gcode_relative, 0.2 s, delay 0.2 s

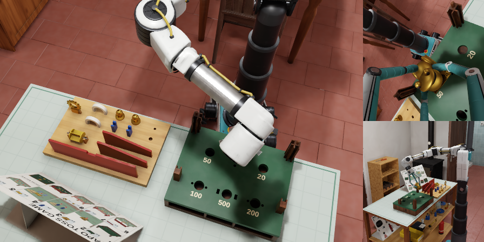R 481 -104 254, -58 16 -80, 79 -17 -60, 32, tips 0 -19 198, 20 14 199, -19 14 199. Base. Camera 1062 -273 1241, -53 -2 -85, -7 100 2

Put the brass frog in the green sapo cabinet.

G91 G1 X0.0 Y1.3 Z0.1 A-0.2 B0.0 C0.0 S17.0
M100 (middle) 1.0 0.9 0.4
M100 (base) 0.0 0.7 0.0
